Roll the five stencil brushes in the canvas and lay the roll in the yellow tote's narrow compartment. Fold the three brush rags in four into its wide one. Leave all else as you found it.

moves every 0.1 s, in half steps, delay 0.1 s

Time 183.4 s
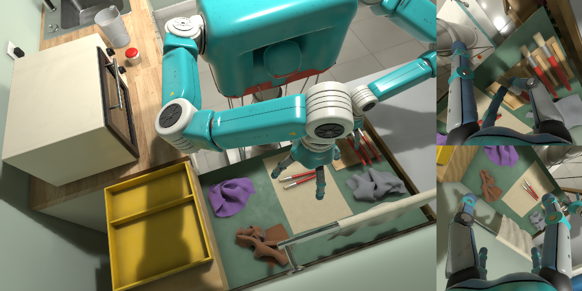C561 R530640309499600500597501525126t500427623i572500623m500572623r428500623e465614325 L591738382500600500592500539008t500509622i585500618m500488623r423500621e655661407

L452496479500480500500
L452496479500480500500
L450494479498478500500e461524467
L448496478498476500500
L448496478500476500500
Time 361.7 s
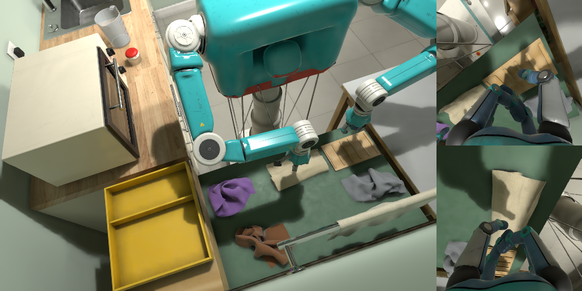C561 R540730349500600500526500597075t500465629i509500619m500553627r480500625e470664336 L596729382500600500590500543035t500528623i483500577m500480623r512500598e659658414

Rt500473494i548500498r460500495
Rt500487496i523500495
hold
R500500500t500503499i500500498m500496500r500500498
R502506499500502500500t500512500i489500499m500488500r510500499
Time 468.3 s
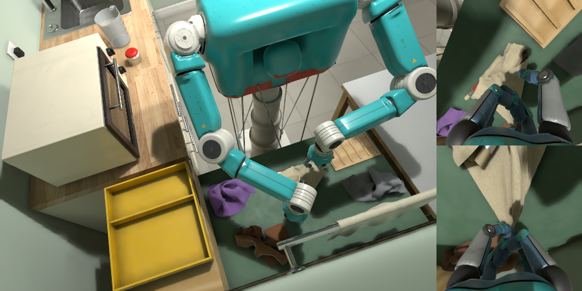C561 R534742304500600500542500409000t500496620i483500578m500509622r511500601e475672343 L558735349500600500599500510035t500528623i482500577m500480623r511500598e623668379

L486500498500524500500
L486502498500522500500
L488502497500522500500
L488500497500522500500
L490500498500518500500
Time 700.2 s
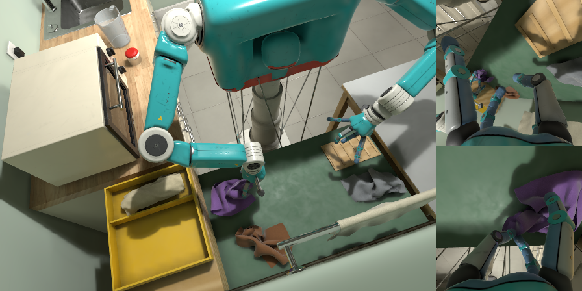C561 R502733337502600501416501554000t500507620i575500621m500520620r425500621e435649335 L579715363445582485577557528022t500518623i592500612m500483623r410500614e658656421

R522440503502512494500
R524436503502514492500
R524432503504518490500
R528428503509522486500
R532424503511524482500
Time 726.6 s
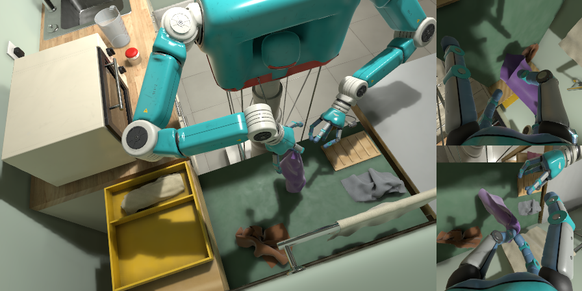C561 R529677339543590512577471444000t500507620i575500621m500520620r425500621e435638331 L562718365447558438576500435040t500527623i592500612m500474623r410500614e647674441

hold
hold
hold
hold
hold
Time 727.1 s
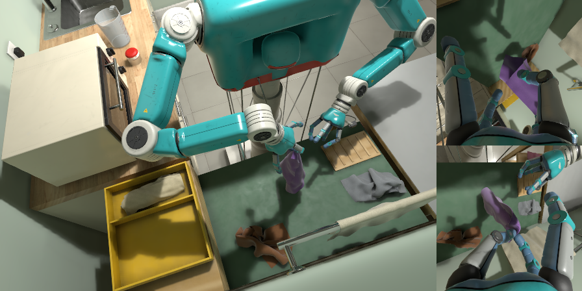C561 R529677339543590512577471444000t500507620i575500621m500520620r425500621e435638331 L562718365447558438576500435040t500527623i592500612m500474623r410500614e647674441

hold
hold
hold
hold
hold
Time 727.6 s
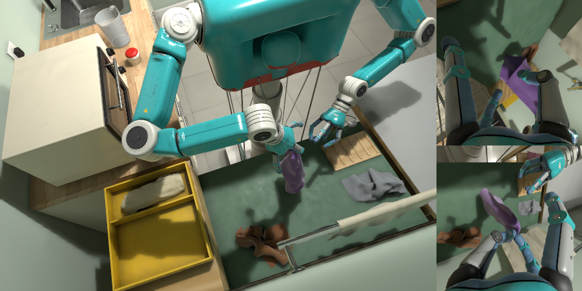C561 R529677339543590512577471444000t500507620i575500621m500520620r425500621e435638331 L562718365447558438576500435040t500527623i592500612m500474623r410500614e647674441

hold
hold
hold
R500498502498498500500
R500498502494488498500
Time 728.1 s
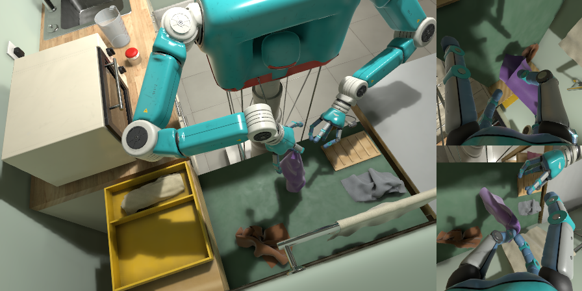C561 R529677339542590512578471444000t500507620i575500621m500520620r425500621e435638331 L562718365447558438576500435040t500527623i592500612m500474623r410500614e647674441

R500496500488478497500
R500496500484470497500
R500498502482464495500
R500498502480456493500
R498498502476448493500
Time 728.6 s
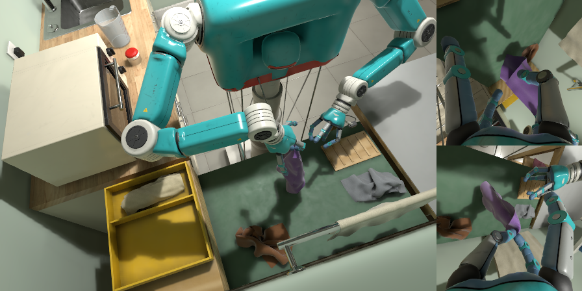C561 R529677339543590512589461476000t500507620i575500621m500520620r425500621e435637331 L562718365447558438576500435040t500527623i592500612m500474623r410500614e647674441

R498498500470440493500
R500498500468434493500
R500496502466430490500
R500496502464428490500
R500498502466430490500
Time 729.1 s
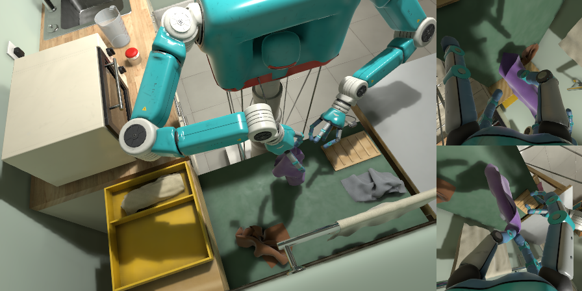C561 R529677338542590511579457544000t500507620i575500621m500520620r425500621e434634330 L562718365447558438576500435040t500527623i592500612m500474623r410500614e647674441

R500498502468432493500
R500498500470438493500
R500498500472444493500
R500498502476452493500
R500496502480460495500
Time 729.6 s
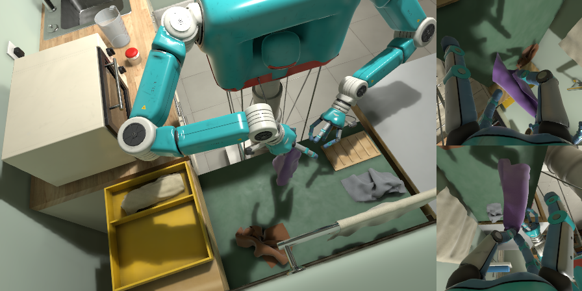C561 R529677339542590511537471588000t500507620i575500621m500520620r425500621e434632330 L562718365447558438576500435040t500527623i592500612m500474623r410500614e647674441

R500496502484468495500
R500498502488474495500
R498498502492484498500
hold
hold
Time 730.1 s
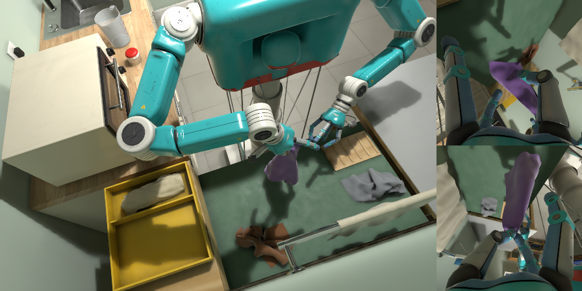C561 R529677339542590511518480596000t500507620i575500621m500520620r425500621e434632329 L562718365447558438576500435040t500527623i592500612m500474623r410500614e647674441

R500498500
hold
hold
hold
hold
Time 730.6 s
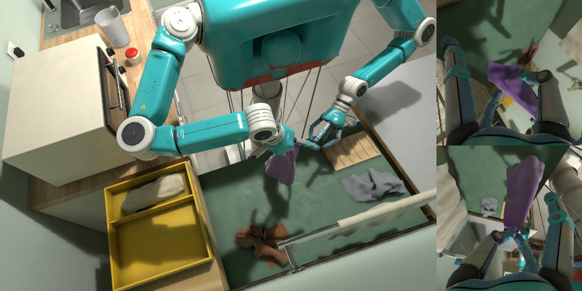C561 R529677338542590511518479596000t500507620i575500621m500520620r425500621e434632329 L562718365447558438576500435040t500527623i592500612m500474623r410500614e647674441

hold
hold
hold
hold
hold
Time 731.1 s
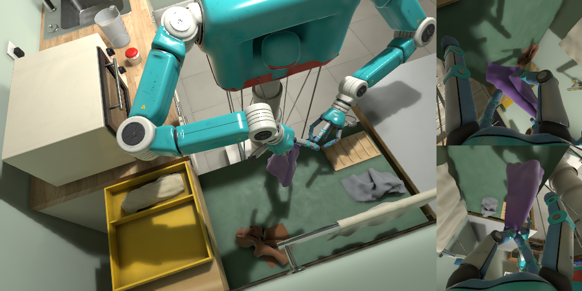C561 R529677339542590511518479596000t500507620i575500621m500520620r425500621e434632329 L562718365447558438576500435040t500527623i592500612m500474623r410500614e647674441

hold
hold
hold
hold
hold
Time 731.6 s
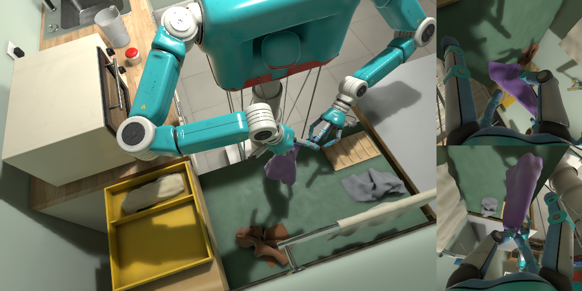C561 R529677339542590511518479596000t500507620i575500621m500520620r425500621e434632329 L562718365447558438576500435040t500527623i592500612m500474623r410500614e647674441

hold
hold
hold
hold
hold
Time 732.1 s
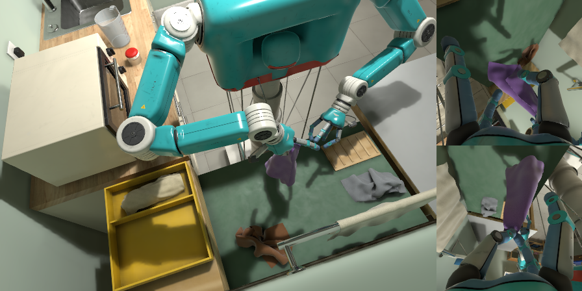C561 R529677339542590511518479596000t500507620i575500621m500520620r425500621e434632329 L562718365447558438576500435040t500527623i592500612m500474623r410500614e647674441

hold
hold
hold
hold
hold
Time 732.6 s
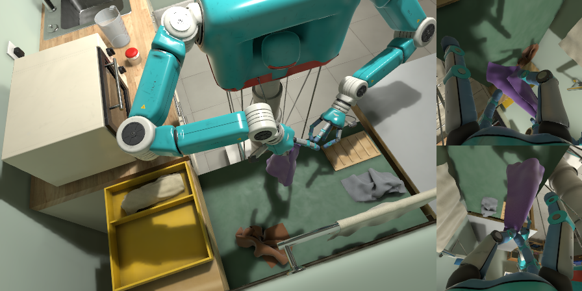C561 R529677339542590511518479596000t500507620i575500621m500520620r425500621e434632329 L562718365447558438576500435040t500527623i592500612m500474623r410500614e647674441

hold
hold
hold
hold
hold
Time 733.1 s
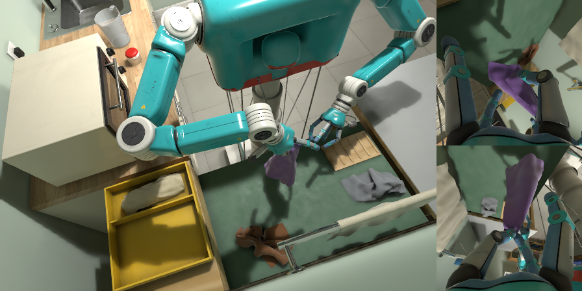C561 R529677339542590511518479596000t500507620i575500621m500520620r425500621e434632329 L562718365447558438576500435040t500527623i592500612m500474623r410500614e647674441

hold
hold
hold
hold
hold
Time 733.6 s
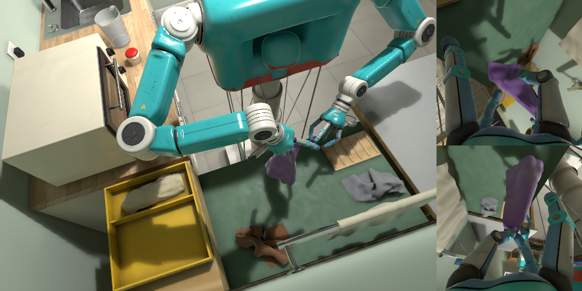C561 R529677339542590511518479596000t500507620i575500621m500520620r425500621e434632329 L562718365447558438576500435040t500527623i592500612m500474623r410500614e647674441

hold
hold
hold
hold
hold
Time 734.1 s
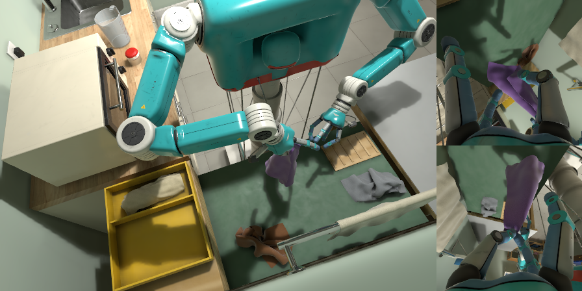C561 R529677339542590511518479596000t500507620i575500621m500520620r425500621e434632329 L562718365447558438576500435040t500527623i592500612m500474623r410500614e647674441

hold
hold
hold
hold
hold
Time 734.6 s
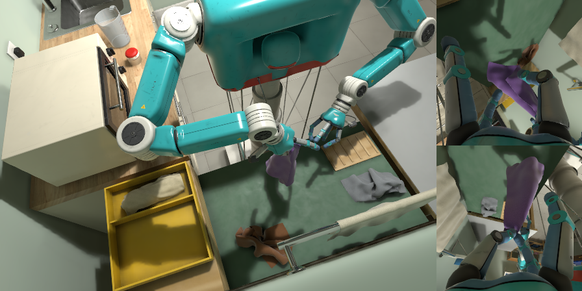C561 R529677339542590511518479596000t500507620i575500621m500520620r425500621e434632329 L562718365447558438576500435040t500527623i592500612m500474623r410500614e647674441

hold
hold
hold
hold
hold
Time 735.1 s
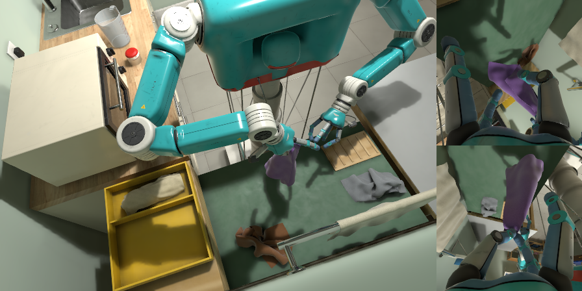C561 R529677339542590511518479596000t500507620i575500621m500520620r425500621e434632329 L562718365447558438576500435040t500527623i592500612m500474623r410500614e647674441

hold
L492498504498494506500
L486500507493488512500
L482500509493486514500
L480500507493486514500
L478500505491484516500
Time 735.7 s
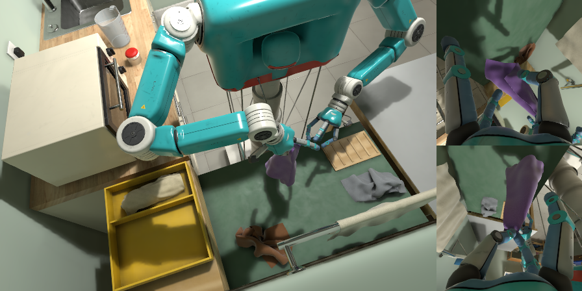C561 R529677339542590511518479596000t500507620i575500621m500520620r425500621e434632329 L559718366448551431581504442040t500527623i592500612m500474623r410500614e639680451

L478500503491482518500
L474502503489480518500
L472504503489480520500
L470502503489478522500
L470502499489478522500
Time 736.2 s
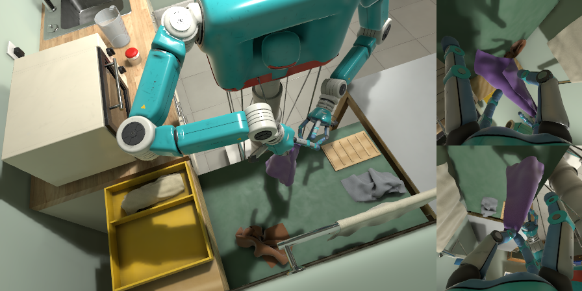C561 R529677339542590511518479596000t500507620i575500621m500520620r425500621e434632329 L552719365454535418589515457040t500527623i592500612m500474623r410500614e616688468

L470504499489478522500
L472504497489478520500
L474504497491480518500
L476504495493484516500
L480504489496490508500
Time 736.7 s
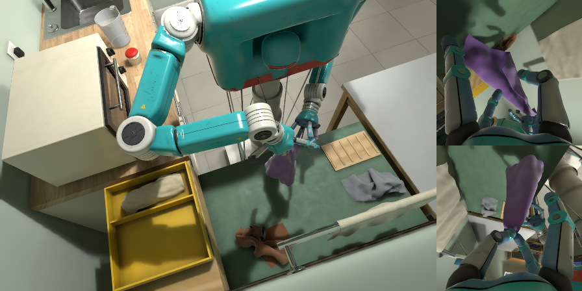C561 R529677339542590511518479596000t500507620i575500621m500520620r425500621e434632329 L545720364467520408592529473040t500527623i592500612m500474623r410500614e586688478

L483504483498496502500
L485504481
L487502481
L493500488
hold
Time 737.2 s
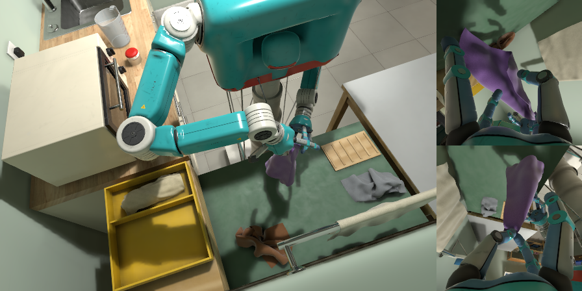C561 R529677339542590511518479596000t500507620i575500621m500520620r425500621e434632329 L541722359469517406592530475040t500527623i592500612m500474623r410500614e580689474

hold
hold
L498500494
L499502488
L497504484
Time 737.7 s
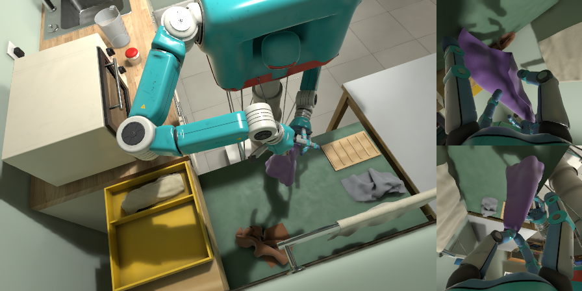C561 R529677339542590511518479596000t500507620i575500621m500520620r425500621e434632329 L541722357469517406592530475040t500527623i592500612m500474623r410500614e580690473

L495506480
L495504478
L497504480
L497504482
L497502486
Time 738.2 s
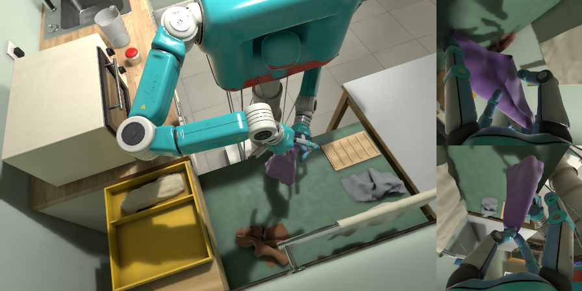C561 R529677339542590511518479596000t500507620i575500621m500520620r425500621e434632329 L540724352469517406592530475040t500527623i592500612m500474623r410500614e579692467

hold
hold
hold
L500498500t500495500m500506500r494500495
hold
hold
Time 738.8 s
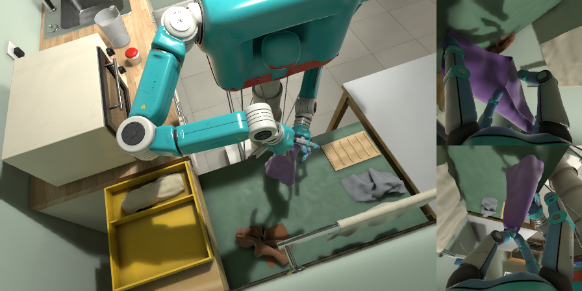C561 R529677339542590511518479596000t500507620i575500621m500520620r425500621e434632329 L540724351469517406592530475032t500523623i592500612m500478624r406500610e579692466

Lt500495500m500506499
L500498502t500496500m500506499
Lt500496500m500506500
Lt500495500m500505500
Lm500505500
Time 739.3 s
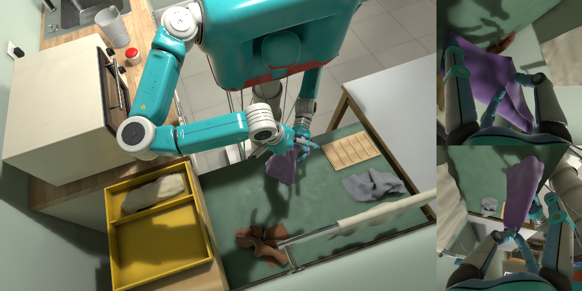C561 R529677339542590511518479596000t500507620i575500621m500520620r425500621e434632329 L540724351469517406592530475020t500518623i592500612m500484623r404500609e579692466

Lt500495500m500505500
Lt500495500m500505500
Lt500495500m500505500
Lt500495500m500505500
Lt500495500m500506500
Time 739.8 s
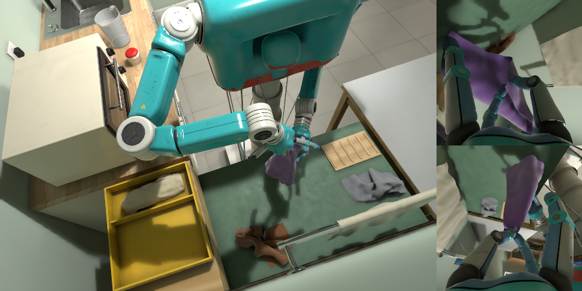C561 R529677339542590511518479596000t500507620i575500621m500520620r425500621e434632329 L540724351469517406592530475006t500510623i592500612m500491623r404500609e579692466

Lt500495500m500506500
Lt500495500m500507501
Lt500495500m500507501
Lt500493499m500508500
Lt500492498
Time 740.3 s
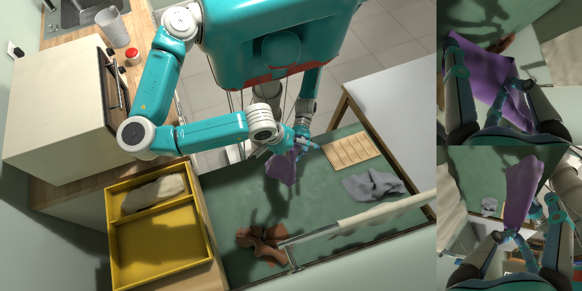C561 R529677339542590511518479596000t500507620i575500621m500520620r425500621e434632329 L540724351469517406592530475000t500507625i592500612m500494627r404500609e579692466

Lt500493496m500512495
Lt500485491i502500499m500525487r502500502
Lt500479486i499500501m500535478r505500504
Lt500477484i496500503m500536475r507500506
Li494500504
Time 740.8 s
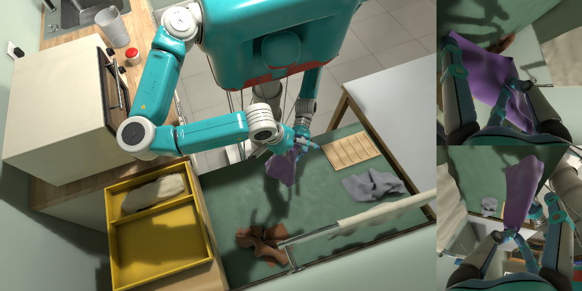C561 R529677339542590511518479596000t500507620i575500621m500520620r425500621e434632329 L540724351469517406592530475000t500507625i592500612m500496627r408500612e579692466

Li494500504r505500504
Li494500504r505500504
Li494500504
Li494500503r503500502
Li495500503
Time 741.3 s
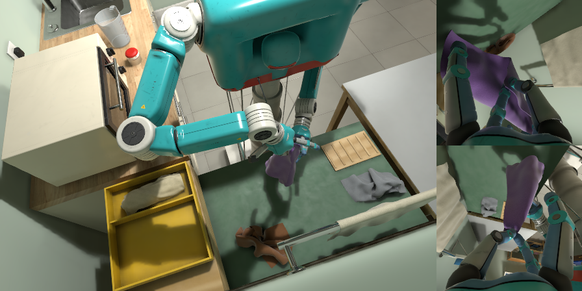C561 R529677339542590511518479596000t500507620i575500621m500520620r425500621e434632329 L540724351469517406592530475000t500507625i583500619m500496627r414500617e579692466

Li496500502
Li495500502r502500501
Li496500502
Li497500501r502500501
Li498500501r503500502
Lr503500502
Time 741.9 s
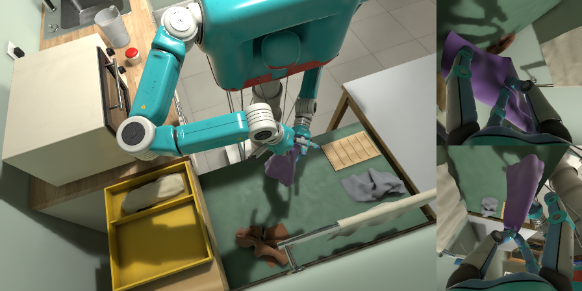C561 R529677339542590511518479596000t500507620i575500621m500520620r425500621e434632329 L540724351469517406592530475000t500507625i576500621m500496627r417500619e579692466

hold
Lr501500500
Lr499500499
R496496502498496502500 L504492502500504494500r499500499
R490494502496494502500e494482498 L506484502503508488500r502500501
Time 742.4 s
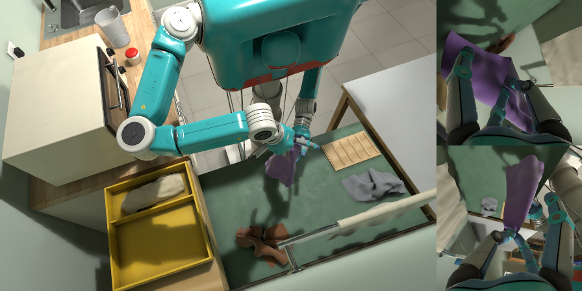C561 R528677339542590511517480596000t500507620i575500621m500520620r425500621e434631329 L540724351468518407592529474000t500507625i575500622m500496627r419500620e581692466

R488492499494492502500e490484500 L508480502503512484500
R486492499492490504500 L508480502503512484500t500477485
R484494501492490504500 L510478502503512482500r502500501
R484494501492490504500 L508478502505514482500
R486494499492490504500 L508478502505514480500
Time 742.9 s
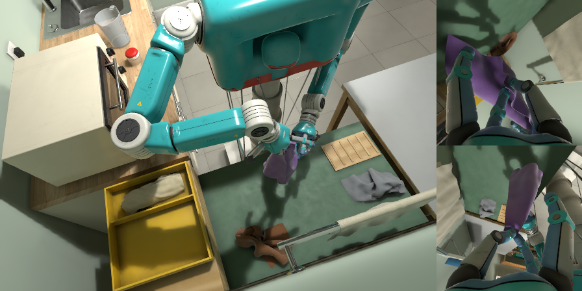C561 R524675338538592508509487599000t500507620i575500621m500520620r425500621e432628329 L542719352461527412592515464000t500506625i575500622m500495627r422500621e599694461

R486494499492490504500 L510478502503514480500r501500500
R484494501492490504500 L510476502503516478500
R482494501492490504500 L508474502505516478500r501500500
R482494499490488504500 L508474500505516476500r502500501e560490449
R482494499490486504500 L508476502505518474500e557486444
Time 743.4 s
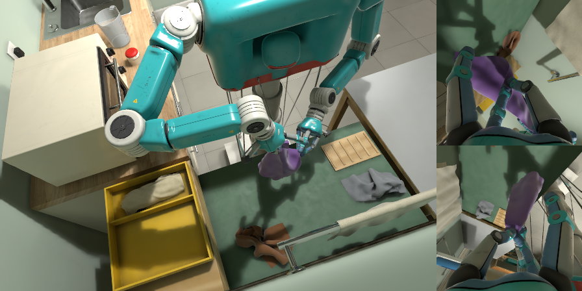C561 R520674338534594504499496600000t500507620i575500621m500520620r425500621e429625330 L544713353456540419587498451000t500505624i575500622m500495627r423500621e617692449

R480496501490486504500 L508472500505520474500
R480496501490486506500 L506474500505520474500
R480498501488486505500 L504474500505520474500
R480498501488486505500 L504472500505520472500
R480496501488486505500 L504474502507520470500
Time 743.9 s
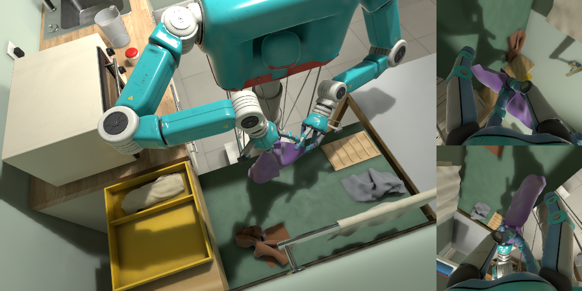C561 R514674338530595498486506599000t500507620i575500621m500520620r425500621e427622331 L546707354454555431573479435000t500505624i575500622m500496627r425500622e630686430

R480496501488486505500 L502472498505522470500
R480500499488486503500 L500474498505522470500
R480502501488484503500 L498474498507520472500
R480504503488484505500 L498476498507520472500
R482506501488486505500 L498476498505522470500
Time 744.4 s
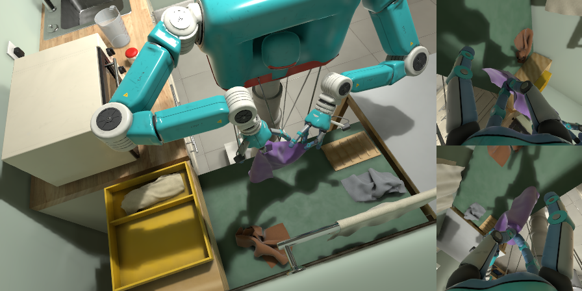C561 R509675338526596491471517594000t500507620i575500621m500520620r425500621e423620332 L546701353459571443550466421000t500504624i575500622m500496627r425500622e634677410

R482510501490486506500 L498476496505520472500
R482514501490486506500 L498478496507520472500
R484516501488486503500 L498480496507520472500
R484516503490486504500 L498480496505518474500e480472449
R486516503490488504500 L496482496505516476500
